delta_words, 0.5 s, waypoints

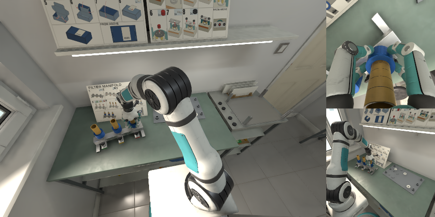R -211 696 473, -1 100 0, 26 0 -97, 53, tips 0 -36 146, 34 -11 147, 20 27 146, -19 27 146, -33 -10 146. Base. Camera 817, 0 75 66, 100 0 0

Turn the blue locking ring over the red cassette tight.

R right 1 cw 60 close 15t500506498i491503497m494493497r505493497l509502497 B500500500
